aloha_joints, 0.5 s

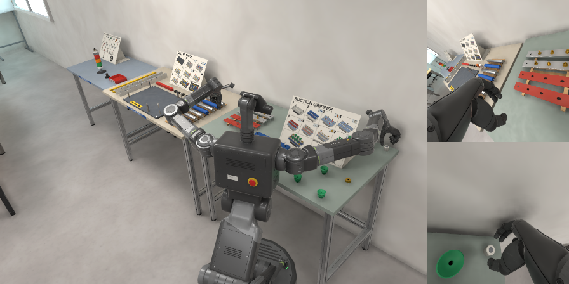R joints 105 57 -108 53 70 -62 57, 608 -612 903, 0 0 -100, 60 -80 0, 45, tips 15 17 125, 24 77 126, 6 77 125, -10 40 66, -22 39 59. L joints 115 63 -89 99 68 -90 63, 539 383 1044, 0 -1 -100, -87 -50 0, 33, tips 15 -23 124, 23 -71 125, 6 -71 125, -10 -40 66, -22 -39 60. Torso joints 223. Base. Camera -1194 -499 2066, 73 40 -55, 42 -90 -11
[2.010, 1.107, -1.555, 1.731, 1.187, -1.564, 1.096, 0.35, 0.015, -0.023, 0.124, 0.023, -0.071, 0.125, 0.006, -0.071, 0.125, -0.010, -0.040, 0.066, -0.022, -0.039, 0.060, 1.838, 0.997, -1.881, 0.922, 1.216, -1.076, 0.986, 0.47, 0.015, 0.017, 0.125, 0.024, 0.077, 0.126, 0.006, 0.077, 0.125, -0.010, 0.040, 0.066, -0.022, 0.039, 0.059, 0.223, 0.000, 0.000, 0.000]

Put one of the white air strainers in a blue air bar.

[2.010, 1.106, -1.554, 1.731, 1.186, -1.565, 1.097, 0.35, 0.015, -0.022, 0.124, 0.023, -0.071, 0.125, 0.006, -0.071, 0.125, -0.010, -0.040, 0.066, -0.021, -0.039, 0.060, 1.832, 0.994, -1.880, 0.916, 1.219, -1.075, 0.985, 0.47, 0.015, 0.017, 0.125, 0.024, 0.077, 0.126, 0.006, 0.077, 0.125, -0.010, 0.040, 0.066, -0.021, 0.039, 0.060, 0.223, 0.000, 0.000, 0.000]
